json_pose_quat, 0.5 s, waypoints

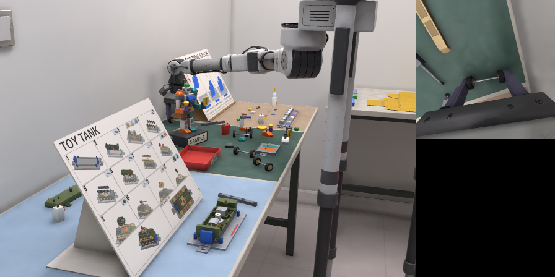R 800 -344 17, 1 1 -100, 99 -14 1, 73. Base. Camera 4 1473 520, 33 -90 -28, -94 -34 1
{"arm": {"position": [0.800, -0.344, 0.017], "rotation": [0.001, -0.754, -0.657, -0.005], "gripper": 0.073}, "base": [0.000, 0.000, 0.000]}

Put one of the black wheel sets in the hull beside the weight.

{"arm": {"position": [0.799, -0.341, 0.065], "rotation": [0.001, -0.755, -0.655, -0.004], "gripper": 0.068}}
